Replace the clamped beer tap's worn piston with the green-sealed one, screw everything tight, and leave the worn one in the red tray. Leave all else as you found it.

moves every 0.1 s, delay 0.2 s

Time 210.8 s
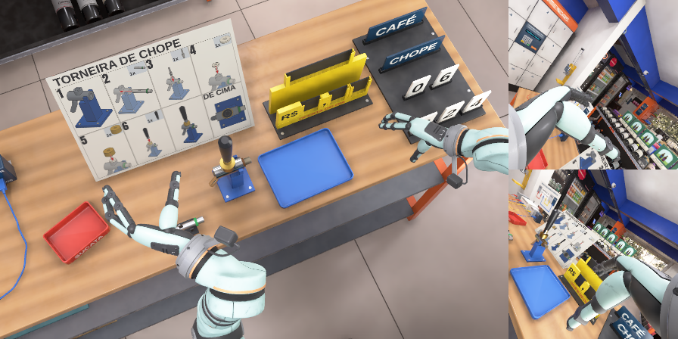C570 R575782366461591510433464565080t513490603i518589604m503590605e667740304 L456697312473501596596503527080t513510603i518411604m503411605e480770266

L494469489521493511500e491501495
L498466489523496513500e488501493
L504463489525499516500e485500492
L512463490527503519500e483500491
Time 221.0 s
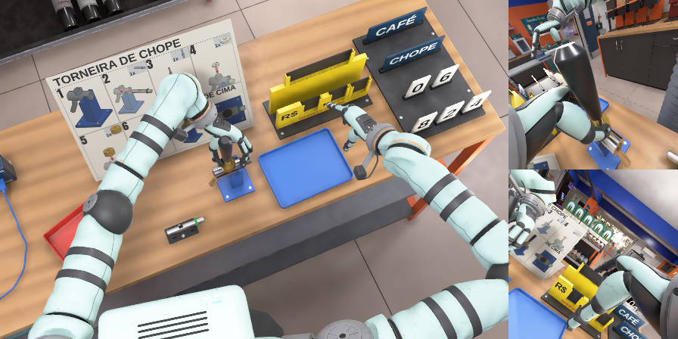C570 R543782375467591524464464586060t513490603i513589604m506537563e605741283 L484802362500588453400500499031t520479602i518435605m504435605e428765321

L496514498500498499500t491504502i500501500m500498500
L497513498500492500500t491499500i499506498m500502498
L496512498501484500500t491495500i499510497m500505498
L495512497501471500500
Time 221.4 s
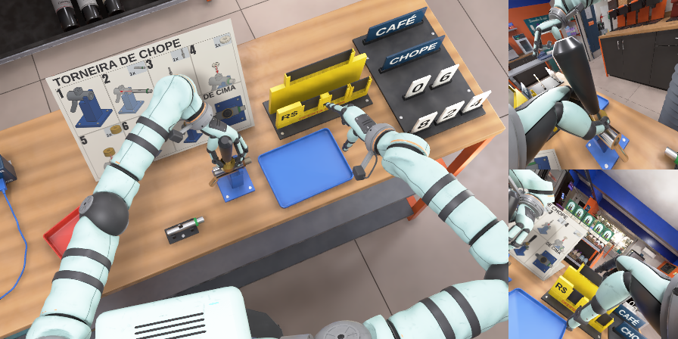C570 R543782375467591524464464586060t513490603i513589604m506537563e604741283 L482803363503588453400500494023t525472600i518437606m503437605e424768320

L495511497500459500500t489492500i500512497m500507499
L494511496501450499500e451544470
L494511495501445499500i500512498e460541467
L495511495501443500500e474535470
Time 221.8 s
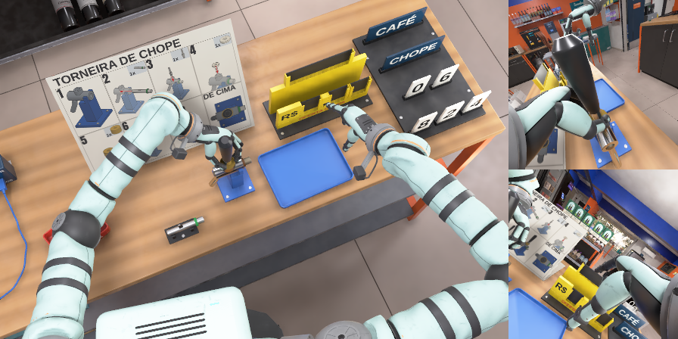C570 R543782375467591524464464586060t513490603i513589604m506537563e604741283 L482804362527589462419499441019t527471600i518438605m503439605e405783313

L497511494501443500500e493532474
L498511494501443500500e514533477
L499511495501442500500e533530481
L499510496501441501500e541516492
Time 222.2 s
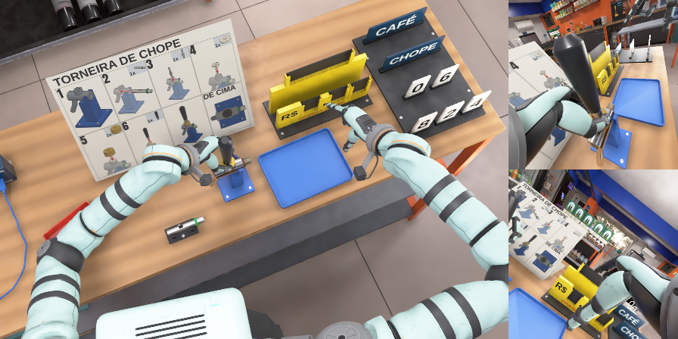C570 R543782375467591524464464586060t513490603i513589604m506537563e605741283 L482804362546588495490499400019t529470600i518438605m503439605e402795303

L500509496501442501500e554512491
L500509497501447502500e566512483
L501509498500453502500t494495500i499508498m500502499e562504484
L500509499500465502500t496498500i500502500m501500500e544497491
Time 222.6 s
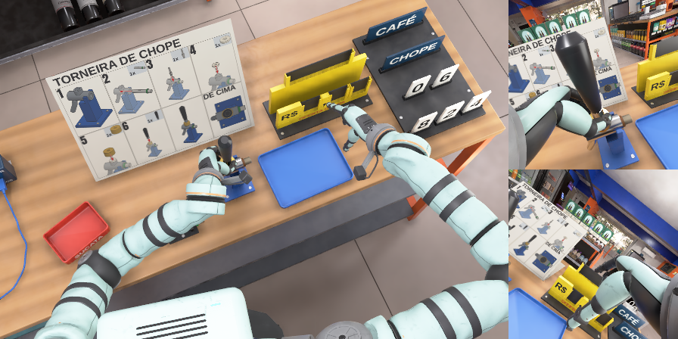C570 R543782375467591524464464586060t513490603i513589604m506537563e604741283 L482804361535588531567499426018t530472601i518440605m503442604e425801298

L499508500500479502500t499500500i500499500m500498500e524496496
L498507501500495501500t498502501i500498501m500497501e499496505
L497506503500510501500t497503501i500497500m499497500e474495514
L496505504500527501500t497505502i500497500m500497500e450491522
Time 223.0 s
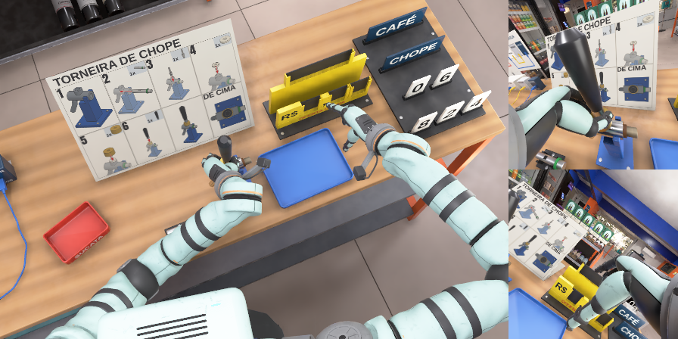C570 R543782375467591524464464586060t513490603i513589604m506537563e604741283 L482805361523588541587500451018t535470599i518438605m503441604e436800297

L496505504500540500500t494511504i500496500m500495500e431482527
L497504503499549500500t485518507i500497500m500495501e422470526
L498504502498555500500t477524508
L499505501498558500500t475528508
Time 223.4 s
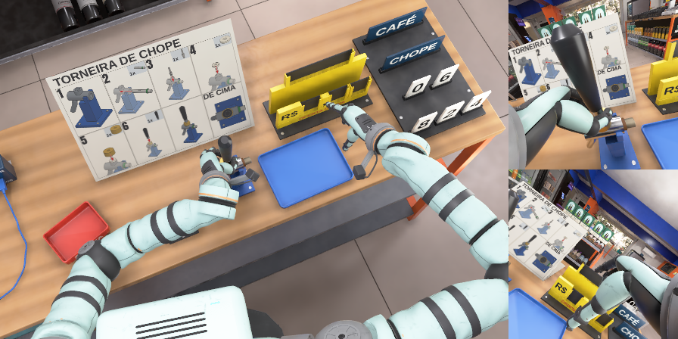C570 R543782375467591524464464586060t513490603i513589604m506537563e604741283 L482805362540588524549501413021t536469597i518435605m503436605e409792307

L500506500499558501500t468530505
L500508500499558501500t469532503
L500510501499557500500t469534501
L501498504500556498500t493502499e519487513
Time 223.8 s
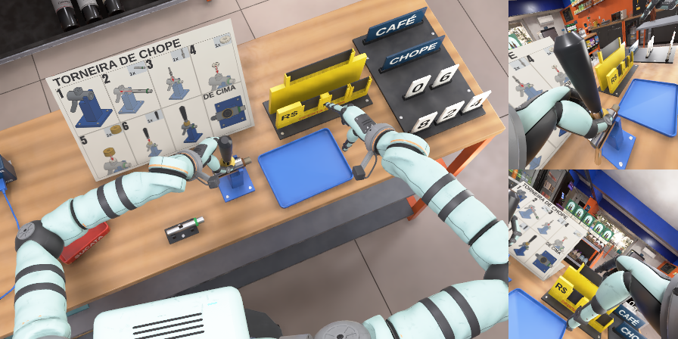C570 R543782375467591524464464586060t513490603i513589604m506537563e605741283 L482807361542589483465498406046t513492605i518434605m503434605e391778311

L501495502501555498500t506489501e540490517
L503496499500552498500t510485502m501498500e554486518
L504498498500547498500t507500501i500503500m501503501
L504499496500535499500t504499500i500501500m501508501
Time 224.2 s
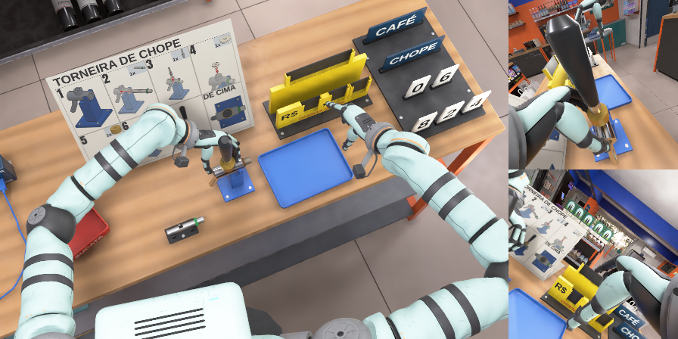C570 R543782375467591524464464586060t513490603i513589604m506537563e605740283 L481806363518589457408500461046t509493604i518433605m502436604e405772318

L502500496500521500500t501495500m500503502
L499501495500504501500t501490500i500499500m501495502
L496501495501488502500t500488500
L494501495500472502500t500488500m501492502
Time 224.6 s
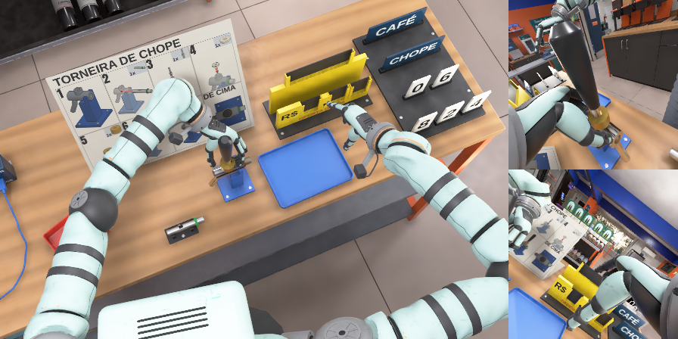C570 R544783375467591524464464586060t513490603i513589604m506537563e605740283 L483806363504588453400501493037t513488605i518434605m503443603e420766321

L494502496500459501500t500499499i500503499m500500501
L494503496500450500500t501496498i500507499m500505500
L496502496500445500500t501491497i499511499m500509499
L498501494500444499500t502487496i499512498m500508498
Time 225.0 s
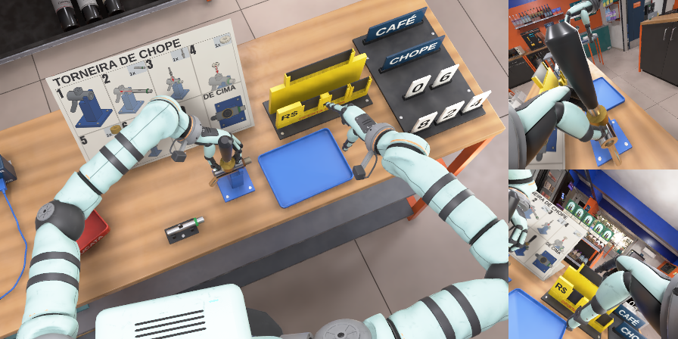C570 R543782375467591524464464586060t513490603i513589604m506537563e605740283 L481806363526589463419499441031t512480604i518435605m503438605e398773316

L499499492501445498500t500488497e486512489
L499499493501445498500t501485496i499513497m500506499e508523492
L500498495501443499500
L501497496502442499500i499514497
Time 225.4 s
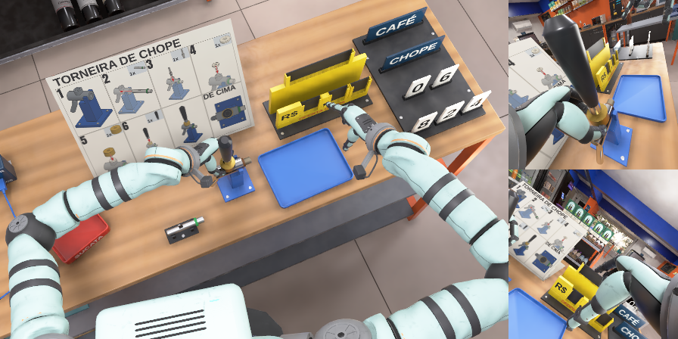C570 R543782375467591524464464586060t513490603i513589604m506537563e605740283 L482807362545589494489499401025t513478603i518437605m503444604e391778312

L502497496502443499500t502484496e564537490
L501497497502447500500e577543476
L501497498502452500500t503486496i500509498m500503499
L501498498502463500500t502494499i500502500m500502500e568522469
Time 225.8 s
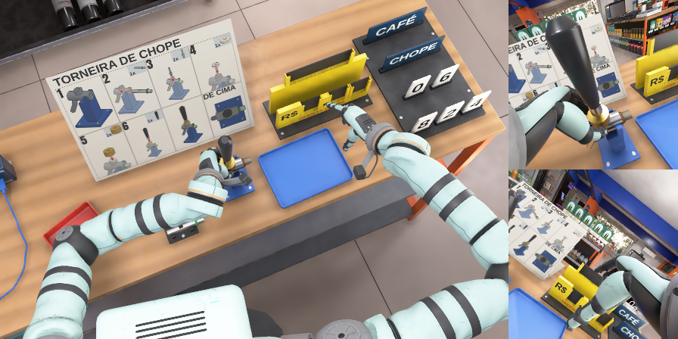C570 R543782375467591524464464586060t513490603i513589604m506537563e605740283 L482806361535589529566499425026t511481604i518440605m503444605e416793307

L500499498502476500500t502499499i500498500m500502499
L498500499502493500500t502500500i500497500m499502499
L497500499501509500500t502500500i500497500m499502499
L496499500501525499500t502501500i500497500m499500499
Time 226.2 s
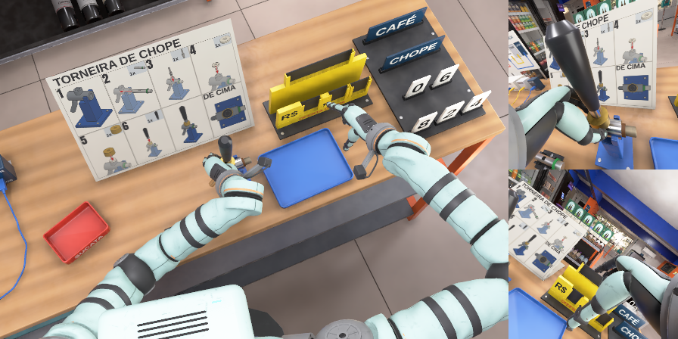C570 R543782375467591524464464586060t513490603i513589604m506537563e604740283 L482806361522589540587501451030t510483604i518439605m504441605e435799298

L495499501501538498500t501503500i500495500m499496500
L495498502500548499500t501505500m500492500
L496497502499554499500i500498500m500493500
L498497501499557498500
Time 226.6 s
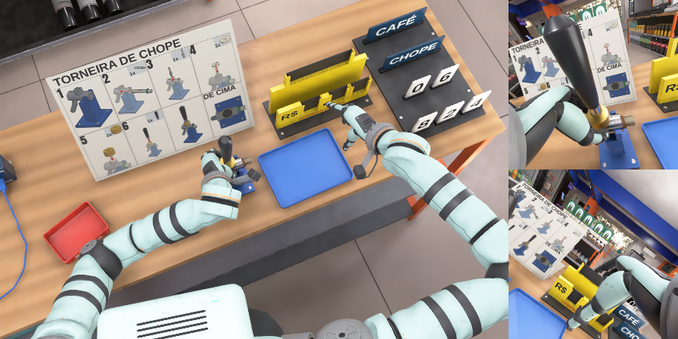C570 R543782375467591524464464586060t513490603i513589604m506537563e605740283 L482807362538589524551501414037t512486604i518434605m503438605e410793307

L499496501500558498500t500500501m500499500
L499495502500558498500
L499495503500557497500
L499495504499556497500
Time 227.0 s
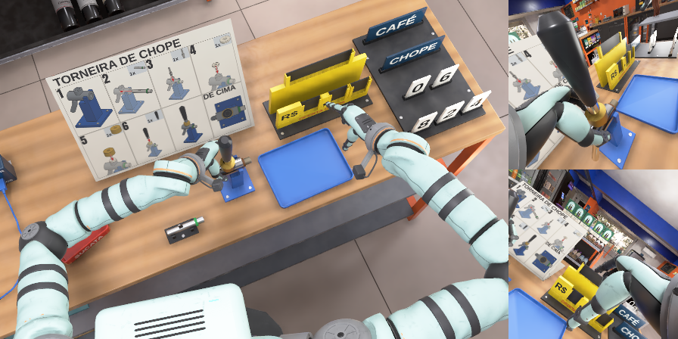C570 R543782375467591524464464586060t513490603i513589604m506537563e605740283 L482807361541590484467499405042t512488604i518434605m503434605e391779311

L500495504500556498500
L503496502500553497500
L504498500500547498500i500500501m501502501
L503499497500535499500i500499500m501506501
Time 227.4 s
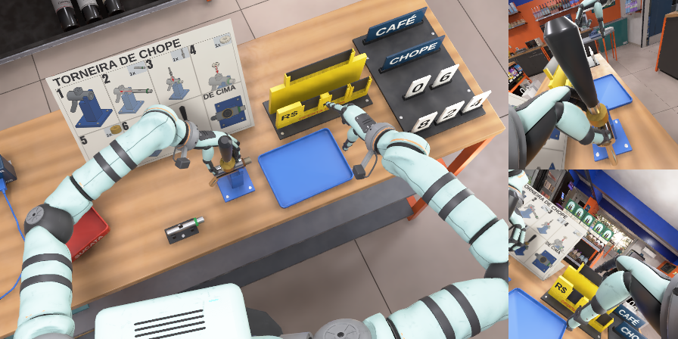C570 R543782375467591524464464586060t513490603i513589604m506537563e605740283 L481806363518589457408500460041t513488605i518433605m503435604e404771318

L501499495500523500500t500499500i500501500m501503502
L500500495500512501500t501492499i500505500m500498502
Lt501484497i500510499m501499501
Lt501480495i500512498m501500500
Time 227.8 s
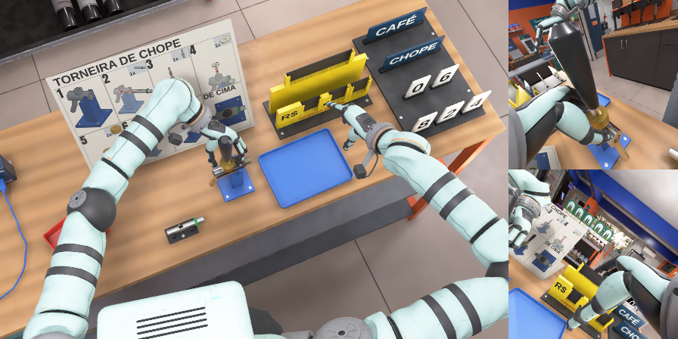C570 R544783375467591524464464586060t513490603i513589604m506537563e605740283 L483806363502588453400501498033t513484605i518436605m503441604e422765321

Lt501485496
Lt501485496i499513497m501504500
L498501496500494501500t501488498i499512498
L497501496500485501500
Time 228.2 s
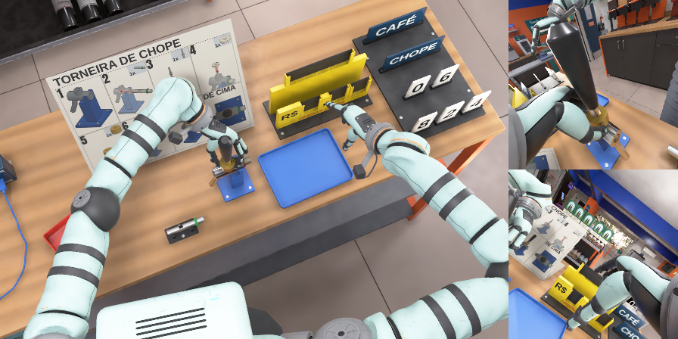C570 R543782375467591524464464586060t513490603i513589604m506537563e605740283 L482806363502589454400501498028t513479604i518437605m503440603e422764321

L495501497500472501500t501488497i499510498m500503501
L494501497500460501500t503488497i499509498
L493501496500451500500m500504499
L494501495500445500500t503490498m500505499e450510482
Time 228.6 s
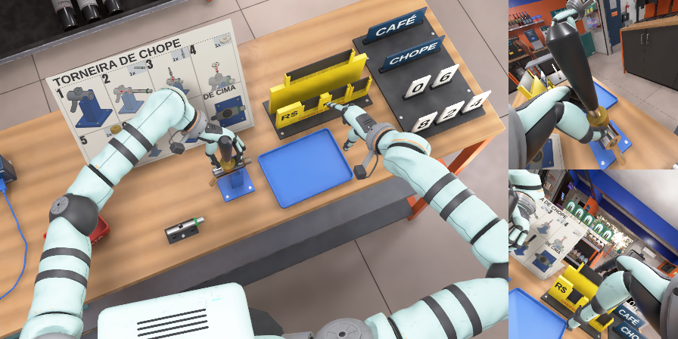C570 R543782375467591524464464586060t513490603i513589604m506537563e605740283 L482806363518589458408500460028t512479604i518438605m503440605e404771318

L496501494500444499500e466507485
L498500493500446498500e485511489
L499500493500445499500e505519493
L500499494501443499500
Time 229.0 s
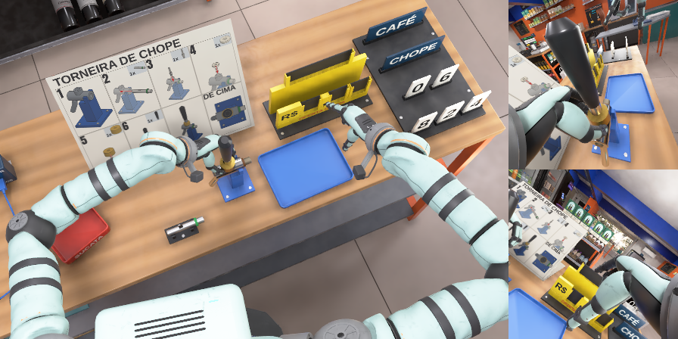C570 R543782375467591524464464586060t513490603i513589604m506537563e605740283 L481806362542589484466499406026t514479604i518437605m503442604e389775312

L501497495502442499500
L501497496503442499500t499490498m501500500e562536492
L502497497503446500500e576544478
L502497498502452500500t501489498i500506499e582539468
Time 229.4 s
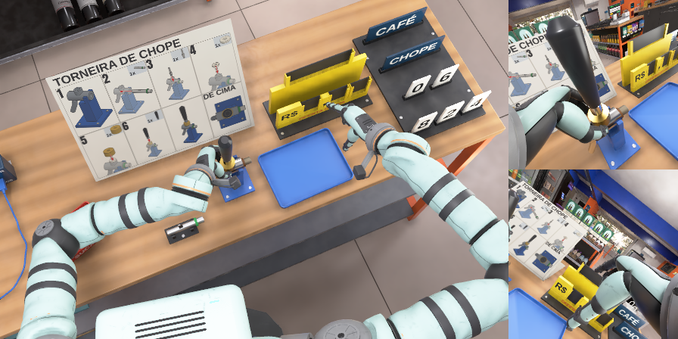C570 R543782375467591524464464586060t513490603i513589604m506537563e605740283 L482806361540589522549499413027t513481604i517440605m503444604e407788310

L501498499502462500500t502495499i500502500m500501500e571525467
L499499499502475501500t503499500i500499500m499501500
L498499499502491500500t503500500i500498500m499500500
L497499500502507499500t503501500i500497500m499500499
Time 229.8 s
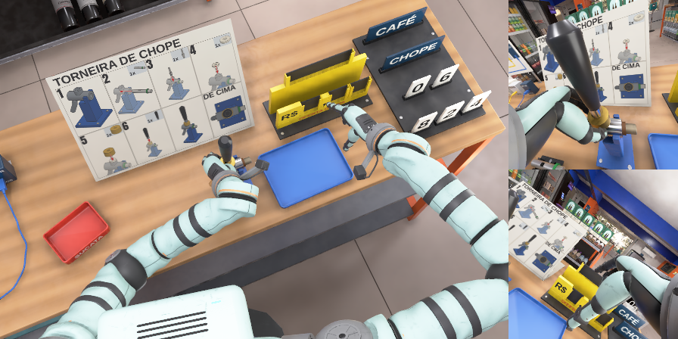C570 R543782375467591524464464586060t513490603i513589604m506537563e604740283 L482806361521589540588501452030t511483604i517439605m504441605e435799298

L496499501501523499500t502501500i500497500m499499499
L495499501501537499500t502503500i500495500m500496500
L495498501500547499500t501504500i500497500m500494501
L496497502500554499500t500503500
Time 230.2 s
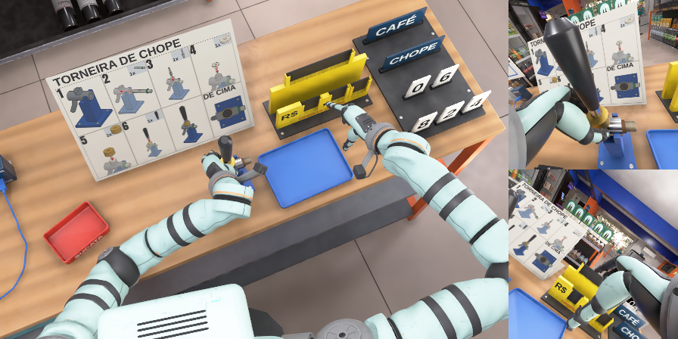C570 R543782375467591524464464586060t513490603i513589604m506537563e604740283 L482807362533589532568501427034t513485604i517436605m503440604e419796304

L497497502499558498500m500496501
L498496501499559498500t499500500
L499495501500558498500
L499495503500556497500
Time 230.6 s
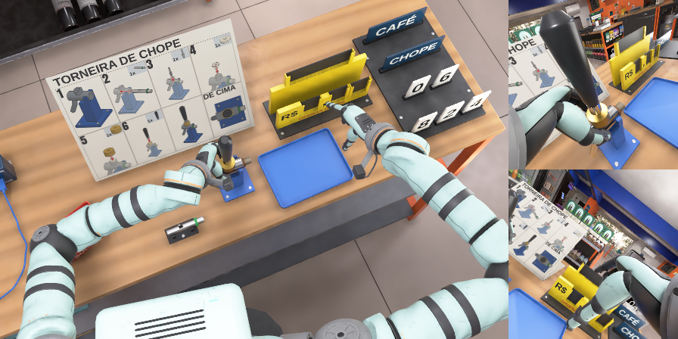C570 R543782375467591524464464586060t513490603i513589604m506537563e605740283 L482807362544590495490499401041t513488604i517434605m503434605e393782310

L500495504499556497500i501500500
L501495504500556497500
L503495502500553497500
L503497500500548498500t499498500i500501500m501502500
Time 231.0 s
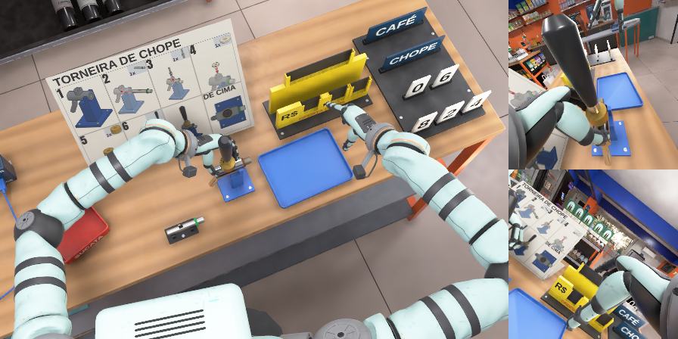C570 R543782375467591524464464586060t513490603i513589604m506537563e605740283 L482806362526589462419499442041t514488604i518433605m503434605e398773316

L503499497500536499500t499500500i500507500m501507500
L502500496500523500500i500509500m501509501
L499500496500507501500t500495500i500502500m500498501
L496500496500492501500t501490499i499503499m501497501
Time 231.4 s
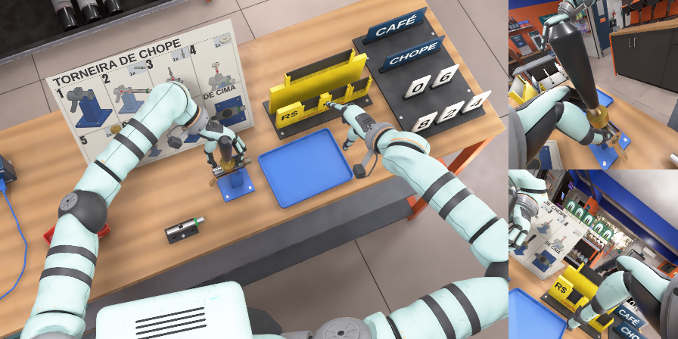C570 R543783375467591524464464586060t513490603i513589604m506537563e605740283 L483806363505588453400502493036t513487604i518437605m503441604e420766321

L493501496500475502500t501486498i499504499m500497501
L493501496500461501500m500499501
L493501497500451501500t501489498i500509499m500505500
L495501496500445500500t501492498i500511498m500508498e449510482
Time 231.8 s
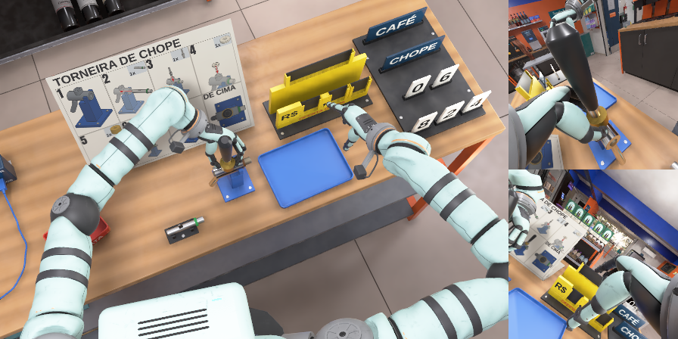C570 R543782375467591524464464586060t513490603i513589604m506537563e605740283 L482806362518589457408500462029t513479604i518437605m503437605e405771318

L496501495500444499500e464508484
L497500494501445499500m500504499e483511489
L499499493501445499500t500491498e503518493
L499498494501443498500
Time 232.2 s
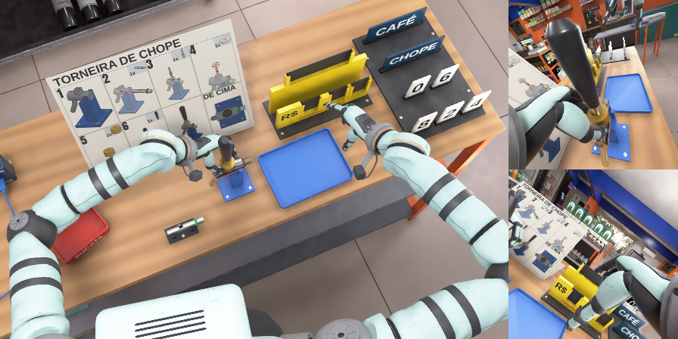C570 R543783375467591524464464586060t513490603i513589604m506537563e605740283 L482806362543589488475499403026t513479604i519437605m503442604e389775312

L500498495502442499500
L501497496502442499500t501489498i499511498m500502500e560534494
L502497497502446500500e575543480
L502497498502451500500i499508499e583540467
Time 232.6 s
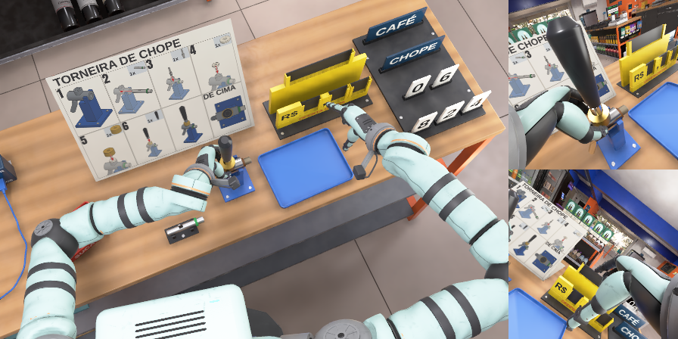C570 R543782375467591524464464586060t513490603i513589604m506537563e605740283 L482806361541589521548499412027t512481604i518439605m503443604e406787311

L501498498502461500500t502494499i500503500m501500500
L500498498502473501500t502499500i500498500m500500499
L498499499502490500500t502500500i500498500m500500499
L497499500502506500500t502501500i500497500m499500500
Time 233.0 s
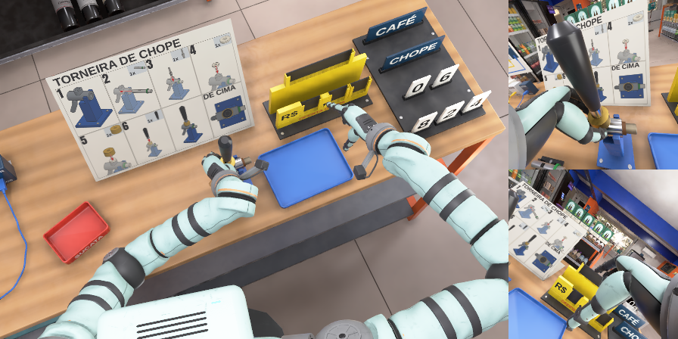C570 R543782375467591524464464586060t513490603i513589604m506537563e604740283 L482806361522589539587500451029t510482604i518440606m504441605e435799298

L496499501502522499500t502501500i500497500m499499500
L495499501501536499500t501503500i500495500m500496500
L495498502500546499500t501504500i500497500m500494500
L496497502500553498500
